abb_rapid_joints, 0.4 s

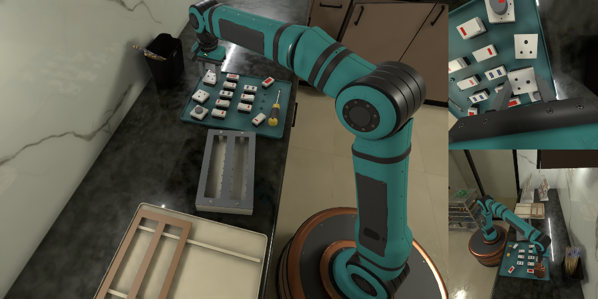R joints 47 23 76 0 81 62, 626 -600 86, 0 0 -100, 95 -32 0, 49. Base. Camera 513 157 692, 6 -57 -82, -100 -6 -3
MoveAbsJ [46.7,22.7,76.4,0.1,80.6,61.9], vmax, fine, tool0;
g_MoveTo 48.9;
Set_base [0.0,0.0,0.0];

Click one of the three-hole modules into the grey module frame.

MoveAbsJ [41.3,13.7,85.3,-0.1,80.7,63.2], vmax, fine, tool0;
g_MoveTo 38.9;
Set_base [-0.1,-0.1,0.0];
